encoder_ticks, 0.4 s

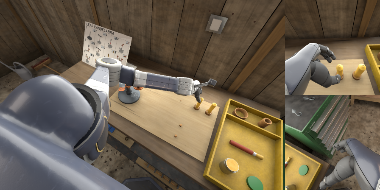R joints 82 5 -7 131 36 -110 35, 288 -406 204, 51 47 -72, 33 -88 -34, 96, tips 15 -12 123, 21 106 124, 4 106 125, -13 107 122, -28 104 102. L joints 38 69 -101 83 28 -48 108, 625 110 121, 24 -45 -86, -88 -47 0, 44, tips 15 -17 124, 23 -76 125, 6 -76 125, -10 -40 66, -22 -39 59. Torso joints 654. Base. Head 41 51. Camera 90 50 689, 47 41 -78, 66 -75 0
2980,2109,1967,3537,2458,792,2448,96,15,-12,123,21,106,124,4,106,125,-13,107,122,-28,104,102,2478,2833,901,2994,2366,1501,3282,44,15,-17,124,23,-76,125,6,-76,125,-10,-40,66,-22,-39,59,654,0,0,2048,2515,2634

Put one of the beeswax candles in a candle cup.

2981,2109,1968,3537,2459,792,2448,96,15,-12,123,21,106,124,4,106,125,-13,107,122,-28,104,102,2437,2792,905,2933,2326,1523,3294,44,16,-17,124,23,-77,125,6,-75,125,-10,-40,66,-21,-39,59,654,0,0,2048,2514,2634
